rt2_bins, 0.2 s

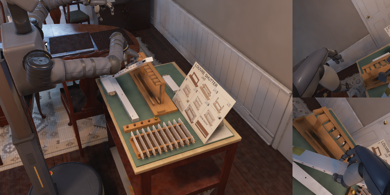R 591 104 246, -13 -16 -98, 98 15 -15, 21, tips 19 23 124, 18 74 126, 7 45 63, -10 43 56, -22 42 51. L 519 285 522, 34 2 -94, -94 -4 -34, 62, tips 15 -7 124, 24 -83 125, 6 -87 125, -10 -40 66, -22 -39 59. Base. Camera 79 -1298 1191, 31 71 -63, 91 -41 -1

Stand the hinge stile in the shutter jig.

0 128 127 127 113 133 152 239 128 128 128 128 128 128 128 128 128 128 128 128 128 128 128 128 128 128 128 128 128 143 128 123 128 128 130 128 128 134 128 128 128 128 128 128 128 128 128 128
